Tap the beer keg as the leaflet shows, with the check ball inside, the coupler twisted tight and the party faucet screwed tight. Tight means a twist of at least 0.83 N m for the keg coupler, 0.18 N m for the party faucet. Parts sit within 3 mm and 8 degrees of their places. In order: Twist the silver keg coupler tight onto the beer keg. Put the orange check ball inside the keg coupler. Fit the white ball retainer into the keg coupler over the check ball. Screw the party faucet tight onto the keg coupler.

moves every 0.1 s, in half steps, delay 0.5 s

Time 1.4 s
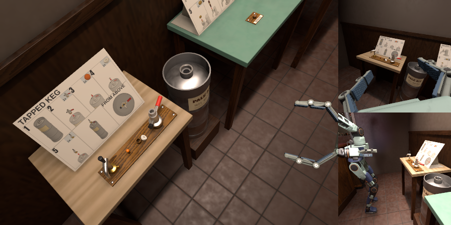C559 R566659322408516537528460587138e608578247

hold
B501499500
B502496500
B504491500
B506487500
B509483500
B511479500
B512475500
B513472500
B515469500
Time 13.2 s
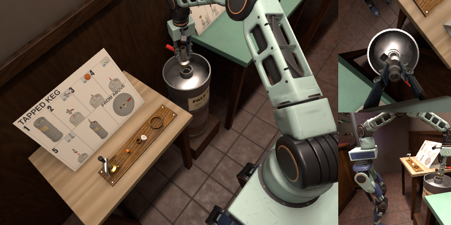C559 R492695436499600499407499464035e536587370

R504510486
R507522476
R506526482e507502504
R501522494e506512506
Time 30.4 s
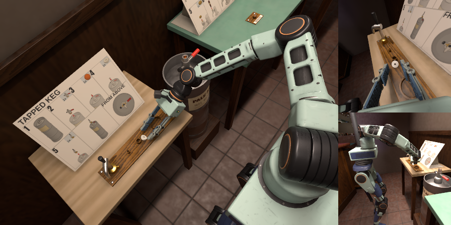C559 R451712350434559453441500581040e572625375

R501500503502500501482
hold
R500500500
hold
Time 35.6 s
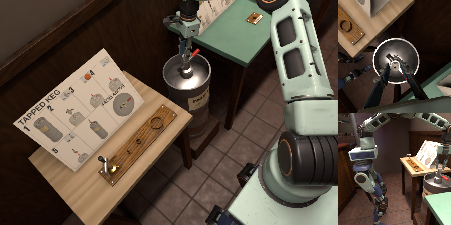C559 R493690432485599493460500592034e554589373

R455466431501488498500e495454481
R446474419499480497500
R443478415500472496500
R444480413502468497500
R444480413502468497500e475472483
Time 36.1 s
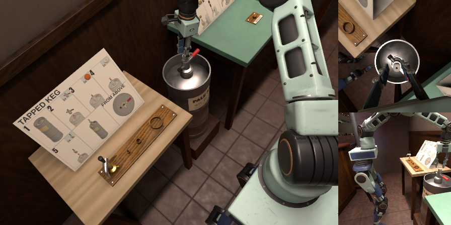C559 R491686430485599493460500592045e554585371

R444482413501468498500
R444486413501466498500
R443486412502466497500
R441486411502468497500e461486484
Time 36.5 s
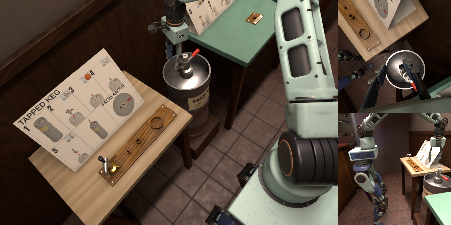C559 R480680413488599493447500585056e551575367

R443488415502468497500e463492485
R444490413501468498500e458492484
R443490412503468499500e456492481
R443490412503466499500e453494481
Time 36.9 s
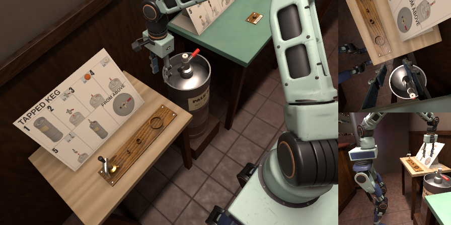C559 R468676394492599493428499569056e545569363

R443490412504466498500e449498479
R443492412504468498500e448500478
R441494411503468499500e446504477
R443494412503468499500e447506476
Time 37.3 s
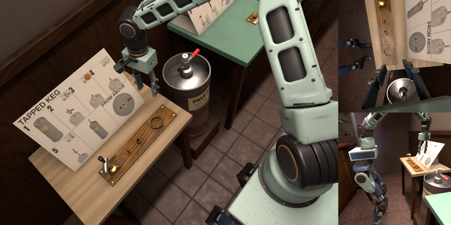C559 R456673375496600493413500550056e535566359

R444496413504468500500e445508474
R443498412503468502500e443510471
R443500415503468502500e441514470
R444504413503470499500e441518467
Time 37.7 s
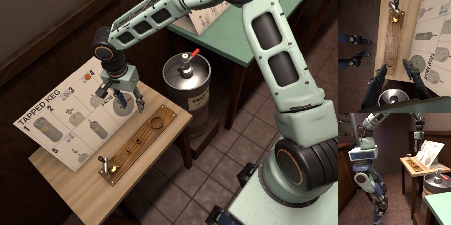C559 R443671356499600496404500526056e524565354

R446508419502478501500e442520465
R452512427502486501500e449522468
R464518446502492501500
R477522465
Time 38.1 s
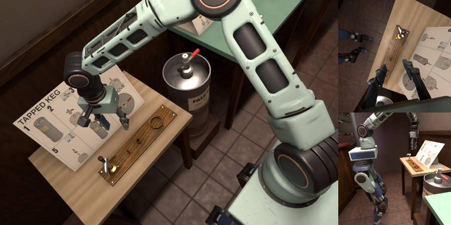C559 R431670337500600498400500502056e512567348

R488516481
R496506495499500502500
hold
R502500501
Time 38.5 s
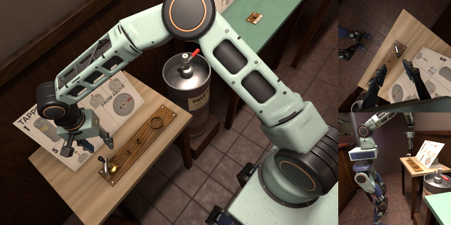C559 R419672319500600500401500484056e499571340

R502504501
R501524503
R500548507
R500568504498500499500
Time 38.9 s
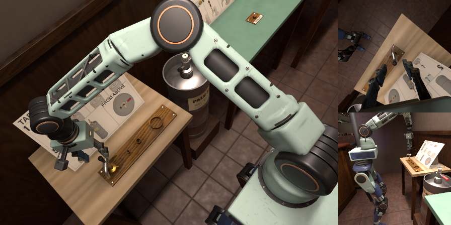C559 R416675314500600501401500483056e495574337

R499572502e480542509
R500560500500500500500e484536507
R500544500e487524502
R500530500e491516499
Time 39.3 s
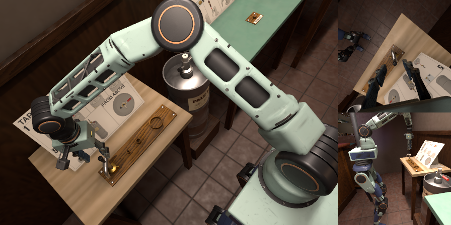C559 R416677315500600501401500483056e495575338

R500522500e495512501
R500514500
hold
hold
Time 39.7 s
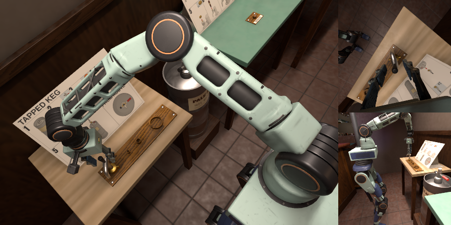C559 R416692315501600500401501483056e491582339

R500498500500500500460
R500500500500500500460
R500500500500500500460
R500500500500500500460
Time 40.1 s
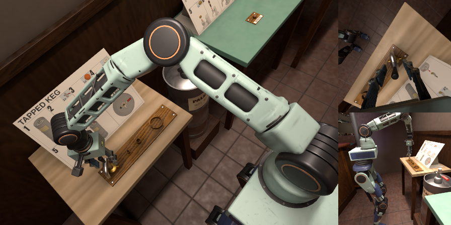C559 R416697315500600500401500483056e490585339

R500500500500500500471
hold
R500496500
R500482500
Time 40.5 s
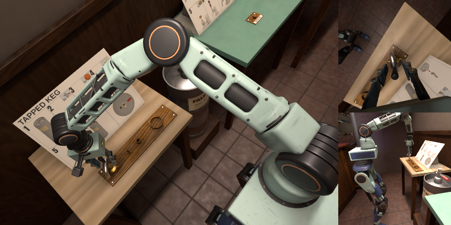C559 R416697315500600500401500483042e490585339

R500464500
R502452501
R502450501
R501470498
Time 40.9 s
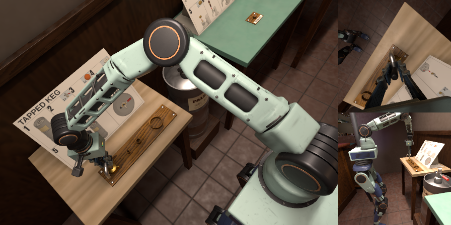C559 R416697315500600500401500483021e489585339

R498490499
hold
hold
R512488519e515494514
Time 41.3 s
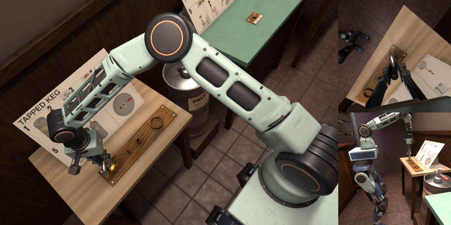C559 R416690315500600500401500483021e491581339

R525478540500498500500e531486526
R539472563500494500500e547480538
R548474575500488500500
R550476583500482500500
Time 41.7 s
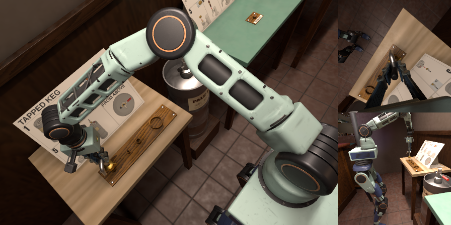C559 R416687315500600500401500483021e492579339

R552476585498478499500
R553478583499476497500e563492540
R555480588501474498500e564496538
R553480587500476500500e562494532
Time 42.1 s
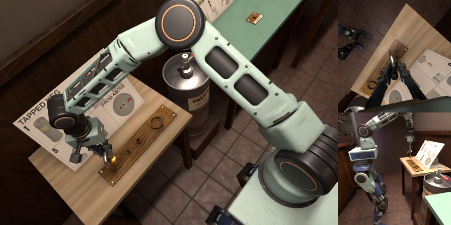C559 R421683323500600500402500481021e498577343

R553478587500476500500e562496530
R554480586501476498500e558500528
R556482587501474498500
R554482586500476500500
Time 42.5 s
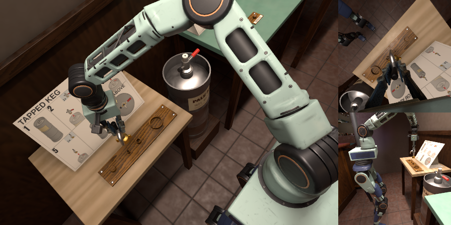C559 R432678341500600500406500466021e512573352

R554482586500476500500
R555482588501474498500e552510519
R554482586501476498500e547516519
R554484586501476498500e544514517
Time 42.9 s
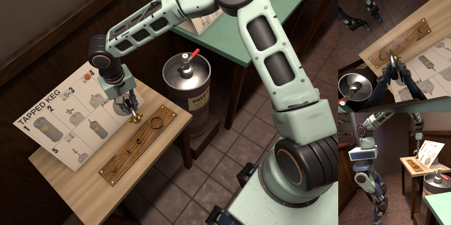C559 R444674360500600500414500448021e526572359

R556482587500474500500e540514515
R556484587500476500500e537514513
R557486588501476498500e531518511
R555484588501476498500e526518511
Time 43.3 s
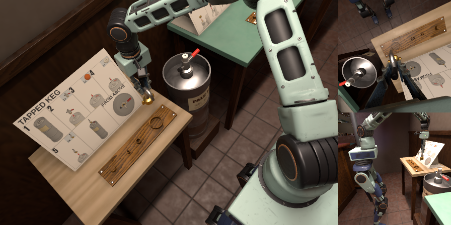C559 R456670379500600500426500433021e538573364

R553484583500478500500e522520511
R552486580503482499500e517518510
R548490573503488499500
R538494557501494498500
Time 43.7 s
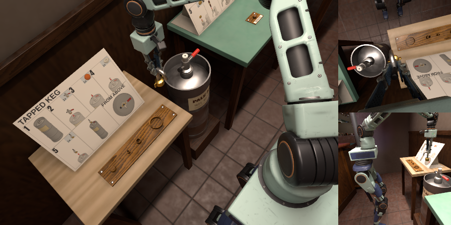C559 R468667398501600499439499420021e547576367

R531498542501496498500
R517498522
hold
hold
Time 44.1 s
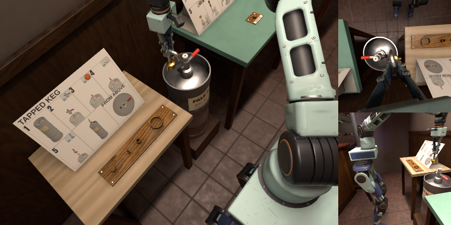C559 R480664417501600499453499412021e552581370

hold
R520502517499500502500
R538508534
R540520535498502503500
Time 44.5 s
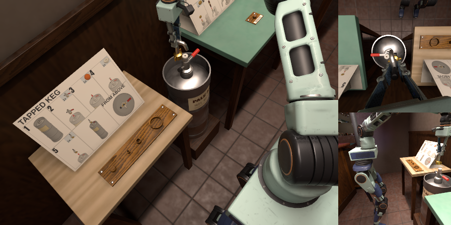C559 R486663426501600499457500410021e553583371

R526530523
R511532509502500501500e512520507
R502526504
R500522500
